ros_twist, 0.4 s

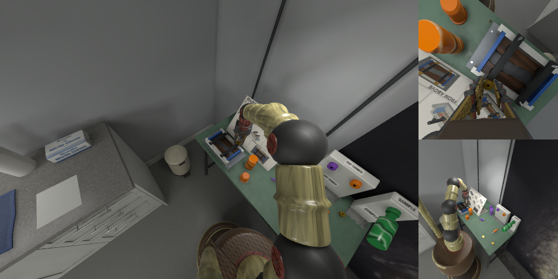R 528 435 99, 0 0 -100, -45 89 0, 25. Base. Camera 30 245 877, 41 37 -84, 67 -74 0

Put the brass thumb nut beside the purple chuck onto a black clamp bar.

twist: {linear: {x: -0.001, y: -0.001, z: -0.014}, angular: {x: 0.00, y: 0.00, z: 0.00}}
gripper: {position: 0.000}
cmd_vel: {linear: {x: 0.000, y: 0.000}, angular: {z: 0.000}}
